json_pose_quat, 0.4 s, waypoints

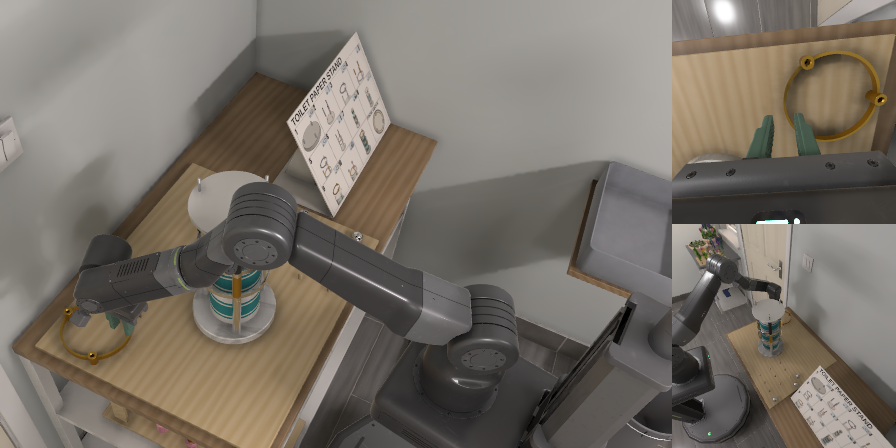R 679 260 835, 0 1 -100, 99 15 1, 24. Base. Camera 39 702 2066, 27 -58 -76, -83 -54 11
{"arm": {"position": [0.679, 0.260, 0.835], "rotation": [0.000, -0.650, -0.760, -0.004], "gripper": 0.024}, "base": [0.000, 0.000, 0.000]}

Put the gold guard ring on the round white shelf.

{"arm": {"position": [0.681, 0.259, 0.767]}}
